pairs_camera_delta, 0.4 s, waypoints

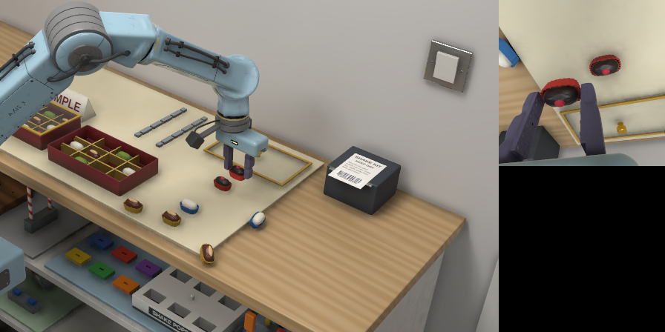R -38 -4 1653, -5 85 52, -78 -36 52, 40. Camera 1850, 8 -84 -54

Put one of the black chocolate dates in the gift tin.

position x=-158 y=-19 z=-2 rotation rx=-4.3 ry=+0.6 rz=-5.7 grip=-1
